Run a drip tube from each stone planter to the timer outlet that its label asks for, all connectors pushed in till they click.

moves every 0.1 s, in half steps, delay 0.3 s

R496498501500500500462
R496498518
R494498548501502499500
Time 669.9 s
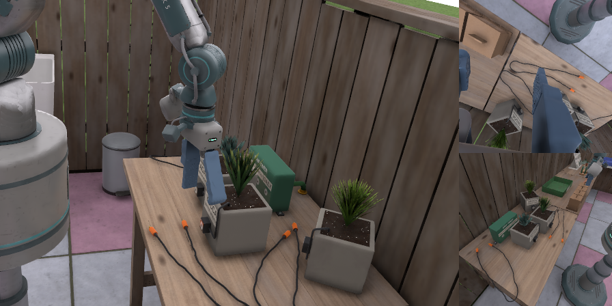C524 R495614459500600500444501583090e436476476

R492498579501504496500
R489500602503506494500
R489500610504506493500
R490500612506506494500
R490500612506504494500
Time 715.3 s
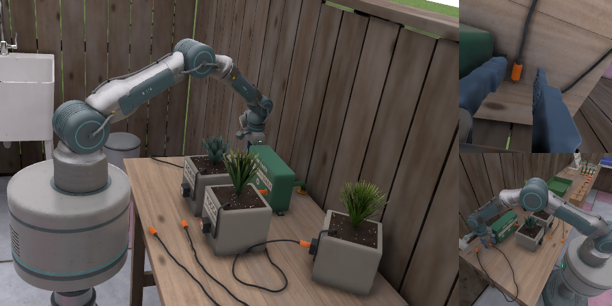C524 R546697660498600505468494595047e483583607

hold
R499504499
R499506499501500499461
R499506499
hold
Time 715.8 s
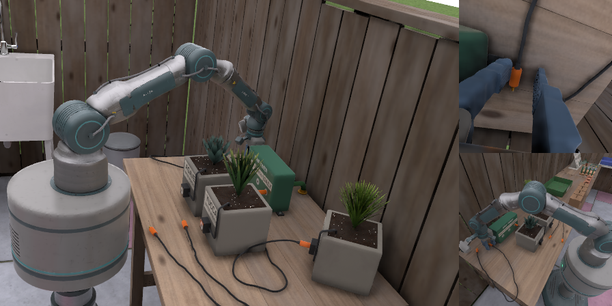C524 R546701660498600505468494595035e483585607

hold
hold
hold
R499480499
R497460497
R489444494
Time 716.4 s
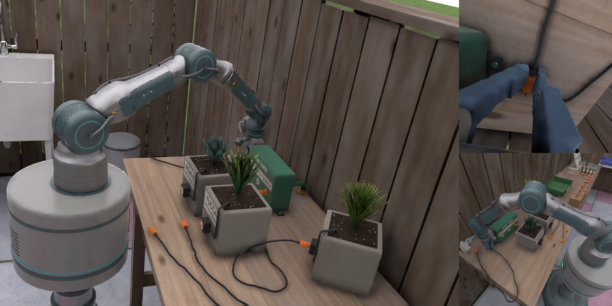C524 R546701660499600506468494595013e484585607

R477448492
R463450492499500499500
R453454487497502500500
R443454480497502500500
R438458472
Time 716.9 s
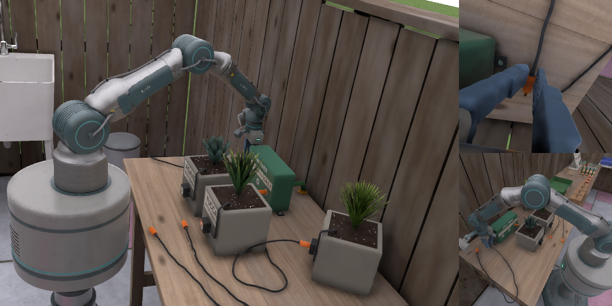C524 R542691659499600506468494595013e479575605

R436466453499500501500
R442476434497498503500
R463488412500496506500
R486496398501496507500
R511504398504496507500
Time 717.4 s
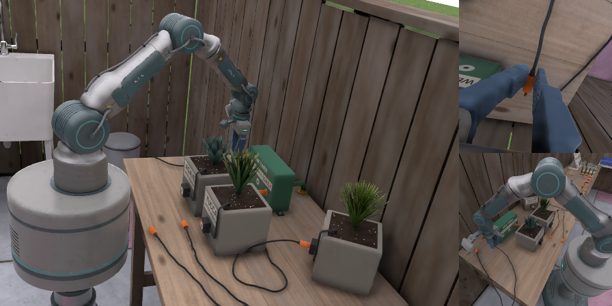C524 R527682650499600504469496595013e470559599

R527508411503496506500
R534514426501496504500
R531516438501498501500
R525516449
R520512458
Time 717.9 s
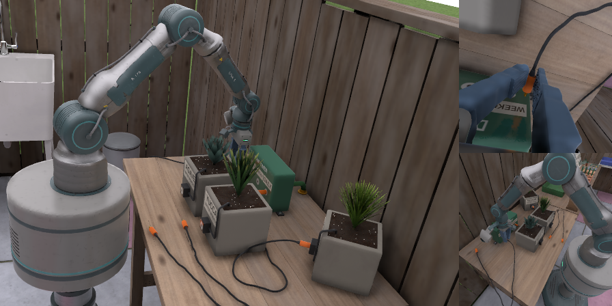C524 R530684626494600507465491593013e473555587

R517510463501502499500
R517508463
R514506460
R514504460500500497500
R513502462
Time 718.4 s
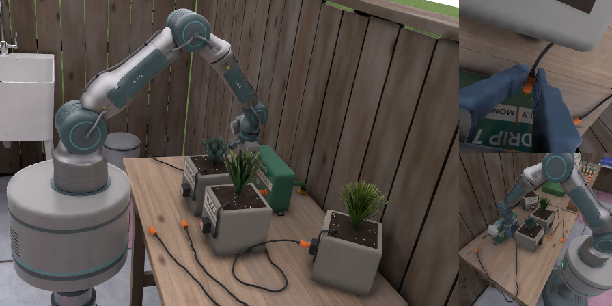C524 R536688616494599509466490594013e478556582

R513500462500502497500
R507498476
R501498490
hold
hold
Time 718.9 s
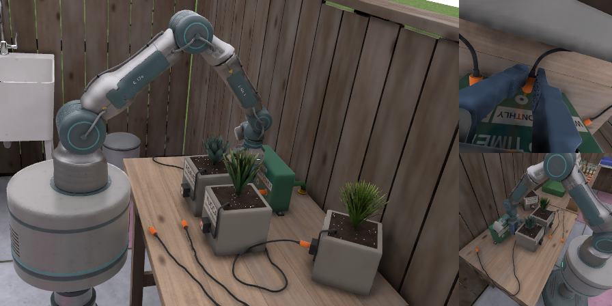C524 R539688608496599509467490594013e480556577

hold
hold
R497494500
hold
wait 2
R499498501
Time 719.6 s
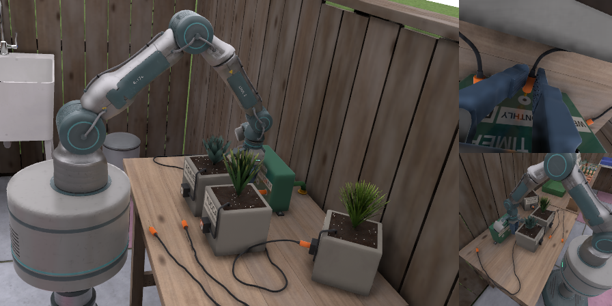C524 R539688608496600509467490594013e479556577

R503498503501498499500
R506498503
R508498503
R510498504
R511498506
R508498503
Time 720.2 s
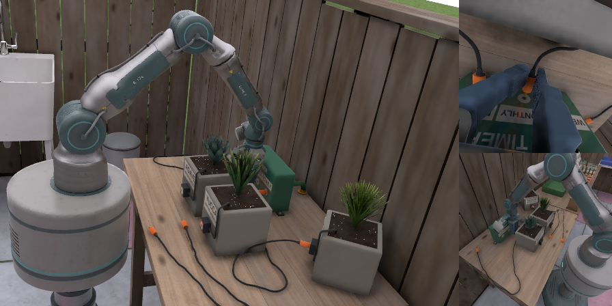C524 R539688609496599509466490593013e480556577

hold
hold
R517496506
R531496511
R528496511
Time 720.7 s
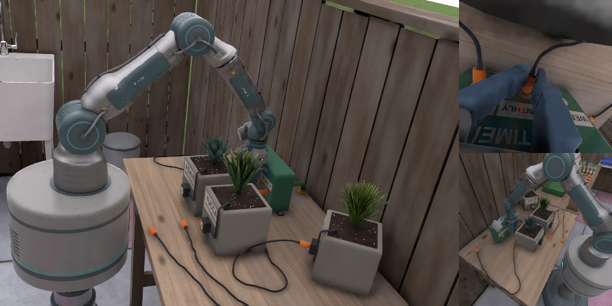C524 R541688609496599509466490593013e481557578

hold
hold
R506496503501500499500
R497496500500500500500
R496496499
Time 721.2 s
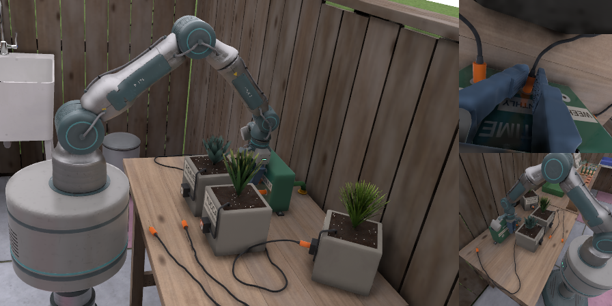C524 R543688610494599509467490594013e483560579

hold
R496496499
hold
hold
R496496499500500500514
hold
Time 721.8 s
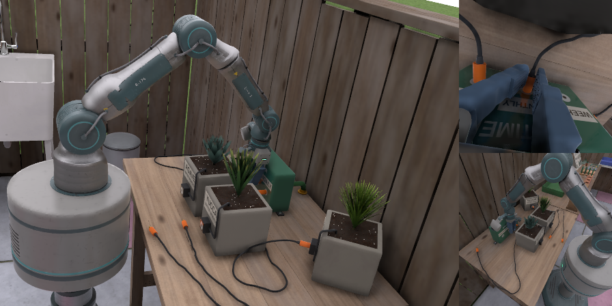C524 R543688610494599509467490594013e482559578

hold
hold
R496490499
R492474500499500504500
R486458500497500506500
R486450497499500507500
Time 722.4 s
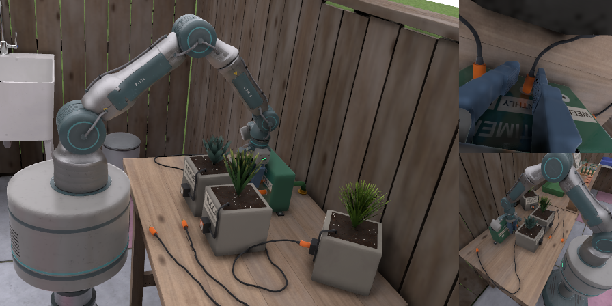C524 R543688610494599509467490594027e482558578

R487446496501500501500
R490442496506502497500
R490432499510504493500
R492422500513508490500
R508416506517510486500
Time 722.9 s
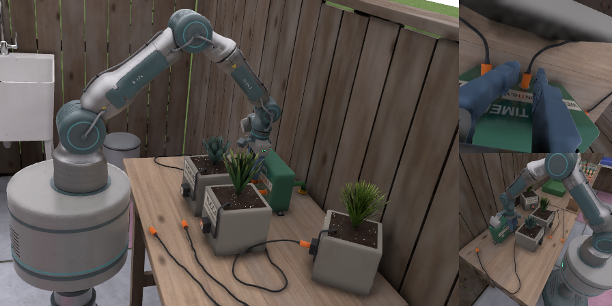C524 R541677609492599509467489594027e476552576

R534416517521512482500
R565430528524514479500
R592452538525516477500
R608472545525518477500
R613482545525518477500
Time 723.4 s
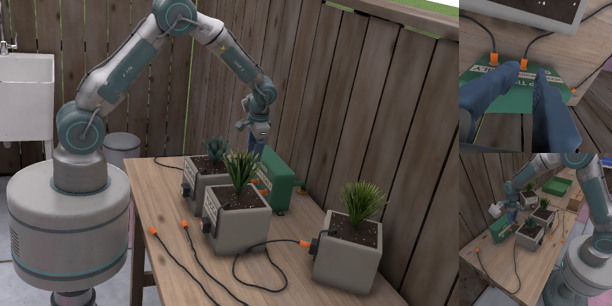C524 R544658611505597523473479594027e467543569

R615490544525518477500
R615498544525520477500
R606504541523520477500
R589508535521518479500
R561506524516512484500
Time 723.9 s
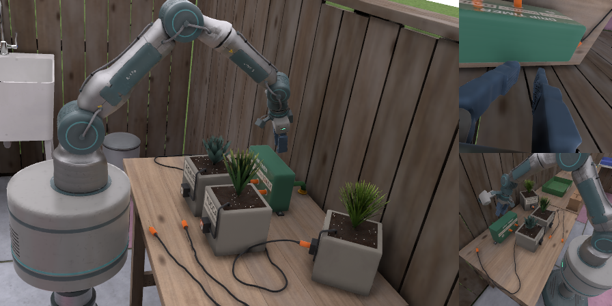C524 R575653623529586541483462591027e477551570

R528504511
hold
R497498500500502497500
hold
hold
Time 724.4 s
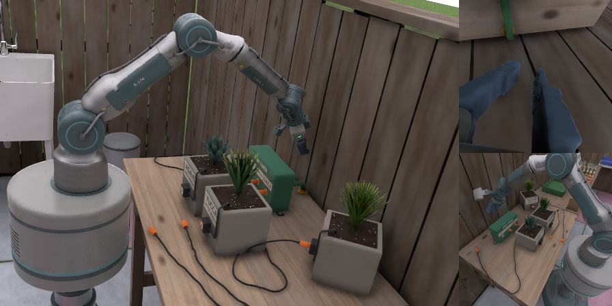C524 R589654628541578547486454588027e483557572

hold
hold
R496498501
R494498503
hold
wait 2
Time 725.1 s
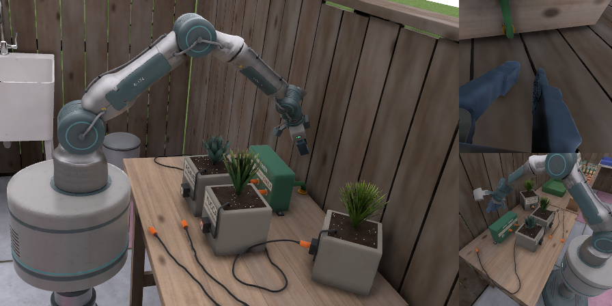C524 R588655628542578547487455588027e482557572

B500501500
B500507500
B500518500
B501532499
B501545499
R497498503500500500500 B500555499
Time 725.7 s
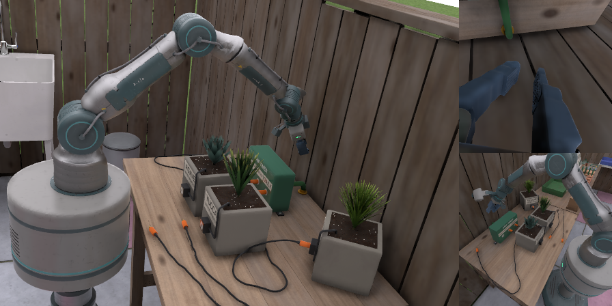C524 R588655629542578547487454588027e481557575

R497498500 B500562500
B500567499
B501569499
B500568499
B500563499
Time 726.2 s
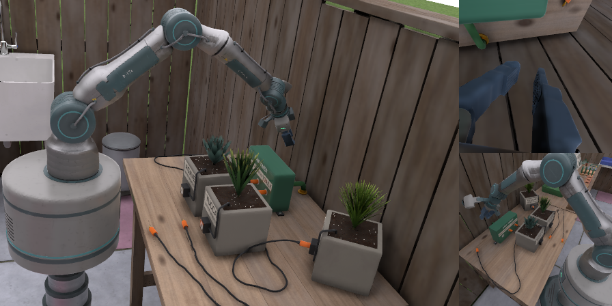C524 R572655653542578547487454588027e466557598

B500555499
B500544500
B500532500
B500519500
hold
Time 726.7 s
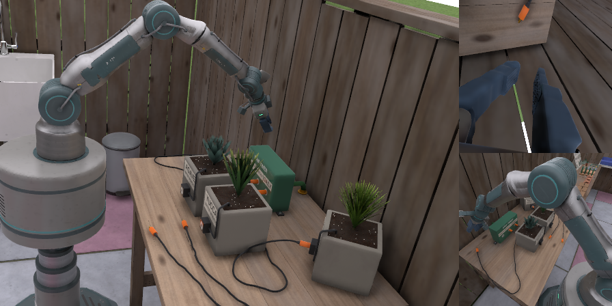C524 R557655676542578546487454588027e450557622

hold
hold
hold
hold
R497506500493508501500
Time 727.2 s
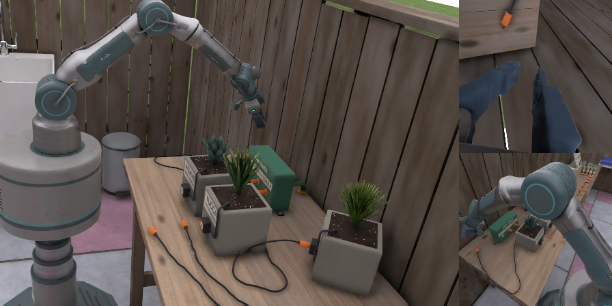C524 R554655681542578546487454588027e447557626

R497518497486516503500
R496528499479522504500
R494536497477526509500
R496544499477526514500
R496556496479524518500
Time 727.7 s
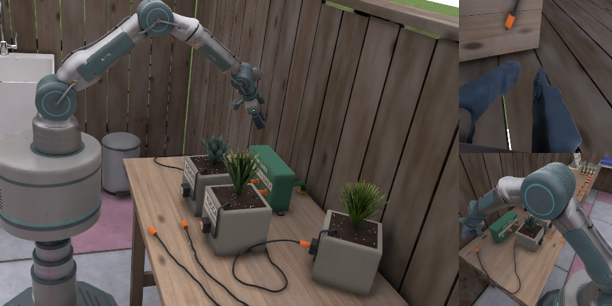C524 R554657681543581539494459591027e447558629

R494566494483520525500
R493570493487516533500
R492570497494510534500
R492568500503506531500
R492556503511502525500
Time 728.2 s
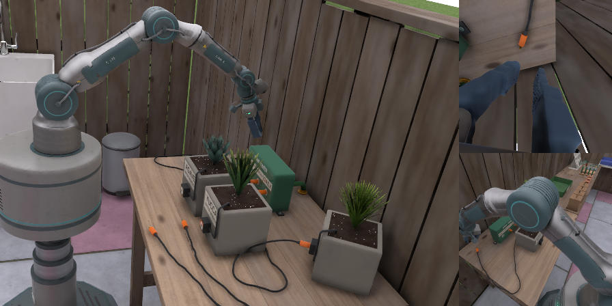C524 R553671680534593516518477596027e454570637

R493542501517498520500
R496532501518496516500
R496526501517496511500
R497514503513498507500
R497502503
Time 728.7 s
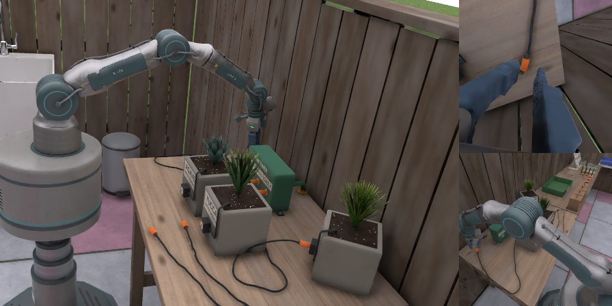C524 R552686680512597521526476594027e463585636

hold
hold
R499512499
R500526497
R500538497
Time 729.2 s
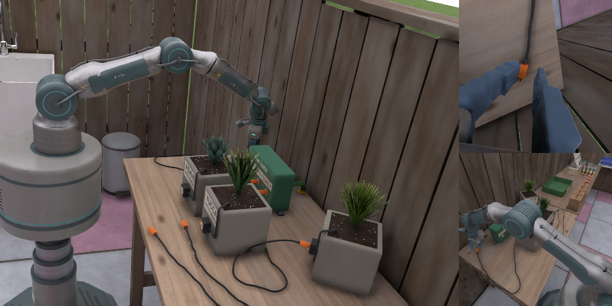C524 R552689681508596528526471592027e465587635

R499536499499502499500
R496532499
R497520500500500500492
R497510500
R497504500
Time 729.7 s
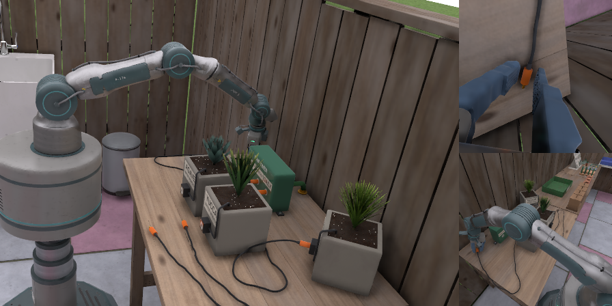C524 R552698680508596527526472592027e466592635

R497502500
R497506500
R497506500
R497502500
R497500500499500499482
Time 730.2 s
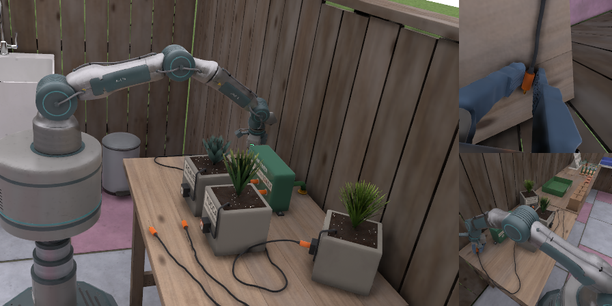C524 R552700680508596528526471592019e467594635

hold
hold
hold
hold
hold
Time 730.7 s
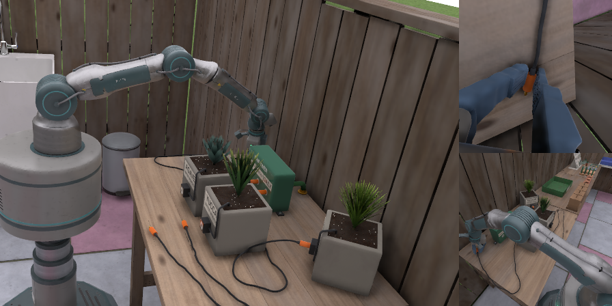C524 R552701680508596527526472592013e467594635

R497476500
R494454497
R483436489497502494500
R467438476494506492500
R450436462490510487500
R436434448489512486500
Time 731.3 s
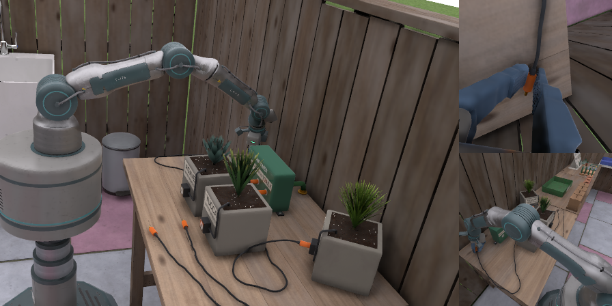C524 R551694679509596527526472592013e465588635

R424438438489510483500
R419446434489508483500
R414462431489504489500
R412474429489498492500
R409486427489492497500
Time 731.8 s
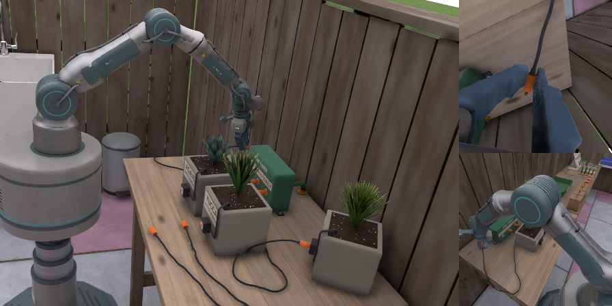C524 R536680667525595518530475592013e449560630

R408490428489490500500
R407492427487486504500
R407494427487484507500
R407496427487482510500
R407498427487480510500
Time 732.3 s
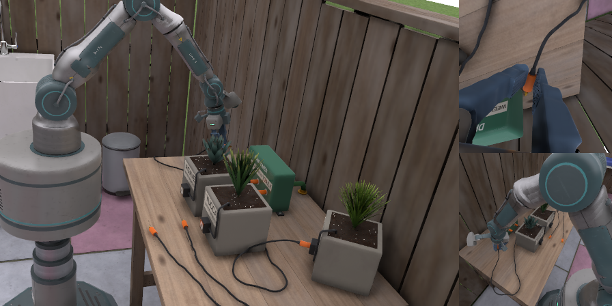C524 R511675647527596510522483596013e434544622

R407498424487480510500
R408496422489478511500
R411498422490478510500
R414498420492478511500
R419502414492476511500
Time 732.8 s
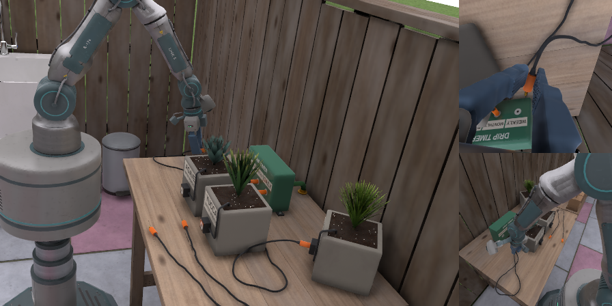C524 R490675631519598506507493599013e422535614

R428502408492476511500
R443508401493474513500
R460510395494474511500
R481520391497476511500
R497526393499478513500
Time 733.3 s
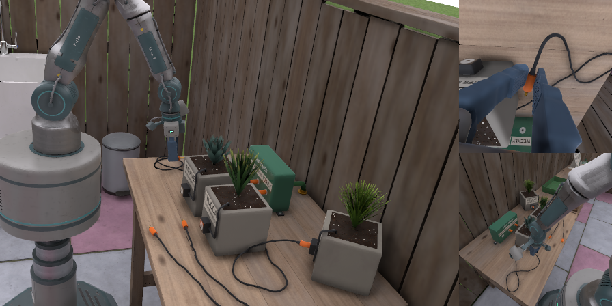C524 R470676606509600503484499599013e414531605

R511534401499478513500
R517540412500480511500
R520542429500484508500
R518538445500488506500
R511522469499492504500
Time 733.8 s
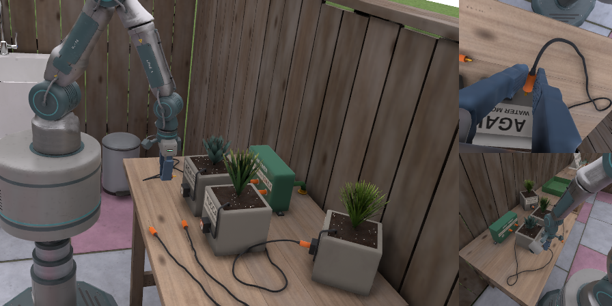C524 R470683584500600504468496595013e424536592

R503506489499496501500
R500498500
hold
hold
hold
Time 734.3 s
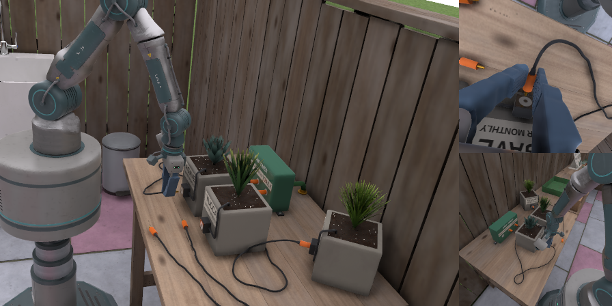C524 R472689577496600504462495592013e431541587

R503496503499498501500
R507496507499496501500
R510496510
R510498507
R508498506
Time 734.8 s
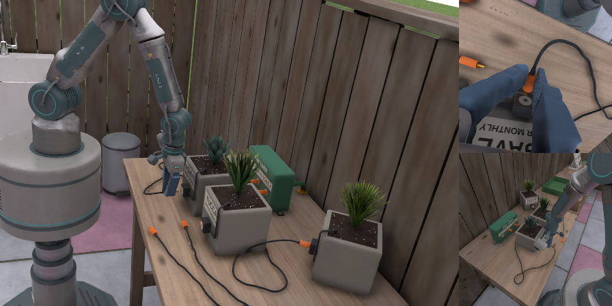C524 R474689577495600503461495592013e432541588

R508498506
hold
R501498501500500500500
R500498500
hold
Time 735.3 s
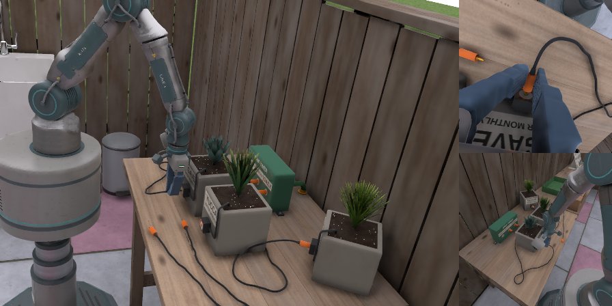C524 R476689579495600503461495592013e433542589

hold
hold
R504496504
R523496511
R541496518
R537496517
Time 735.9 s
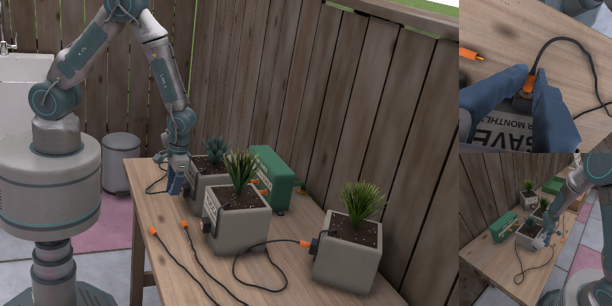C524 R476689579495600503461495592013e433542589

hold
hold
hold
R494496497
R492496497
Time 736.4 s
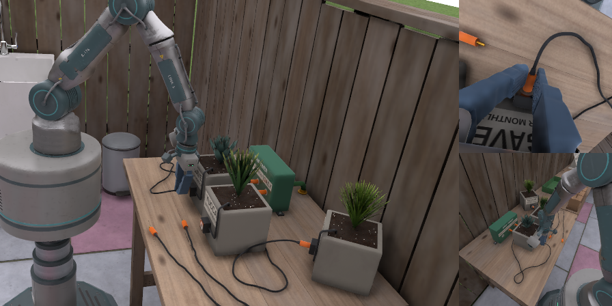C524 R483688581495600503461495592013e436544590

R487496496
R487496496
R487496496
R487496496
R487496499
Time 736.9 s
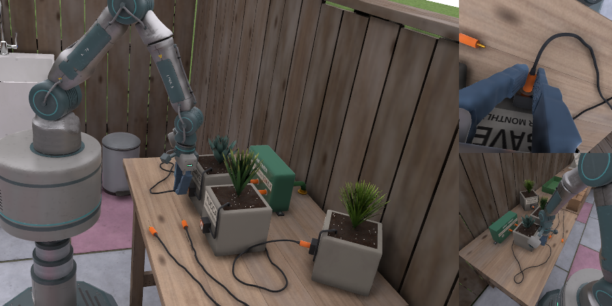C524 R481688581495600503461495592013e435543590

R487496499
R489496497
R487496496
R487496496
R487496496
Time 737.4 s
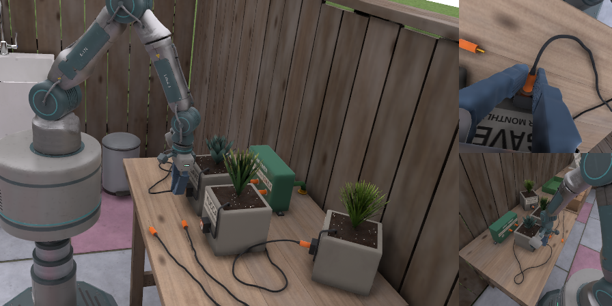C524 R479688580495600503461495592013e434543589

R487496496
R489496497
R489498497
R489498497
R487498496
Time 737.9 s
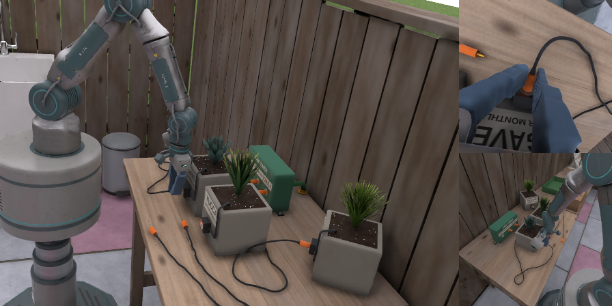C524 R477688579495600503461495592013e433542589

R486498497
R486498497
R487498499
R490498499
hold
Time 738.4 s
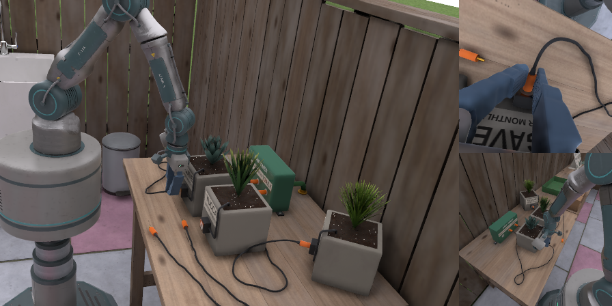C524 R475688578495600503461495592013e432542588

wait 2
R501498501
R511498506
R547498521
R582498534
R574498531
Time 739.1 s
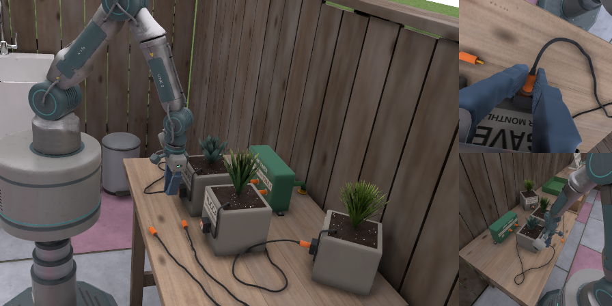C524 R474688578495600503461495592013e432542588

R533498516
R499498501
hold
hold
hold
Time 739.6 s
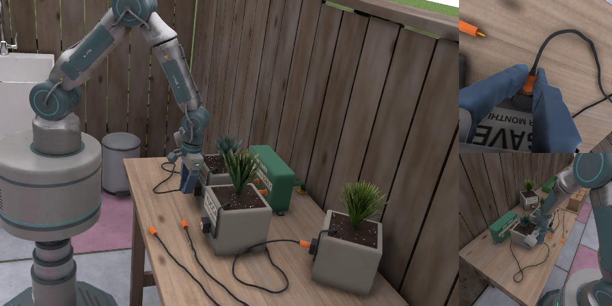C524 R486688583495600503461495592013e437545591

R497498500
R493498499
R489498497
R487496496
R487496496
R487496496
R486498497
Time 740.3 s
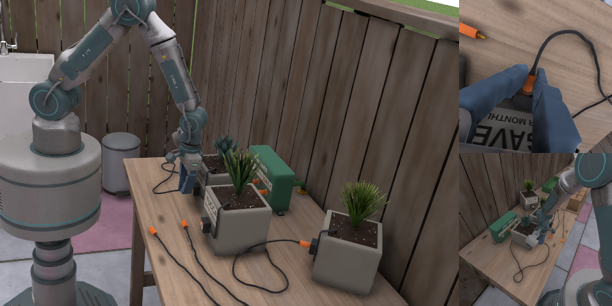C524 R485688582495600503461495592013e437545591

R486498497
R486498497
R487498496
R487498496
R487498496
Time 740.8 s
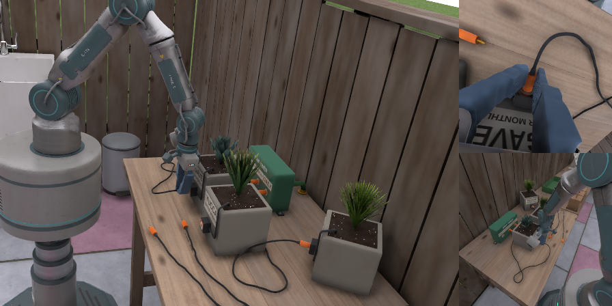C524 R483688581495600503461495592013e436544590

R486498497
R486498497
R486498497
R487498496
R489498497
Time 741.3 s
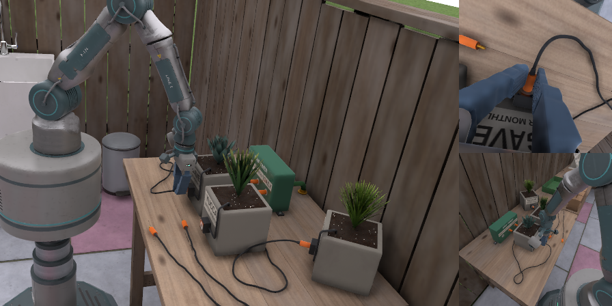C524 R481688581495600503461495592013e435543590

R487498496
R487498496
R486498497
R486498497
R487498496
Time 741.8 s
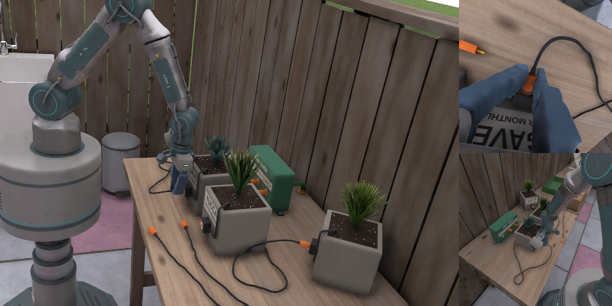C524 R479688580495600503461495592013e434543589

R487498496
R487498496
R487498496
R489498497
R490498499
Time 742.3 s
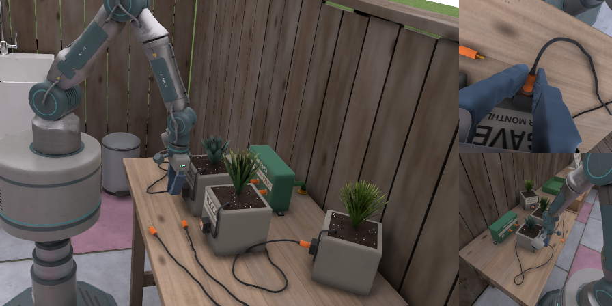C524 R476688579495600503461495592013e433542589

hold
hold
hold
R501498501
R511498506
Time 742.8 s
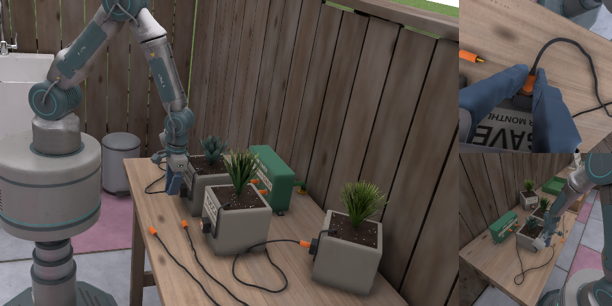C524 R475688578495600503461495592013e432542588

R548498523
R581498535
R572498530
hold
R501498501
hold
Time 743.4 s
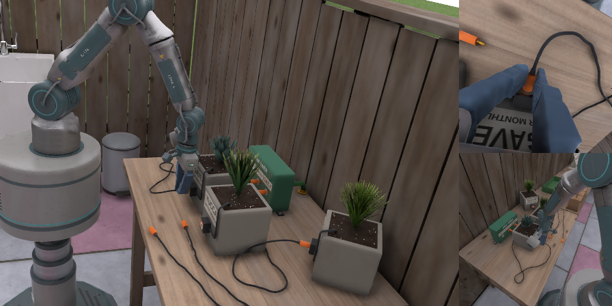C524 R487688583494600503461495592013e438545591

hold
R497498500
R493498499
R490498496
R487498496
R487498496
